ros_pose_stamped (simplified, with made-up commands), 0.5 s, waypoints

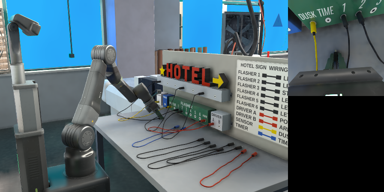R 633 197 876, 57 -8 -82, -14 -99 0, 13. Base. Camera -210 -1261 1383, 44 87 -21, 89 -45 -2
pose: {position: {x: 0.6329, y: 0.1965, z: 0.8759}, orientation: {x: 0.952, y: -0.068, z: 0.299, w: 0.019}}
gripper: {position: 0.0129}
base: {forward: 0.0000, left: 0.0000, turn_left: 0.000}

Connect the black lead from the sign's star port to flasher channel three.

pose: {position: {x: 0.6237, y: 0.1978, z: 0.8972}, orientation: {x: 0.952, y: -0.068, z: 0.299, w: 0.019}}
gripper: {position: 0.0001}
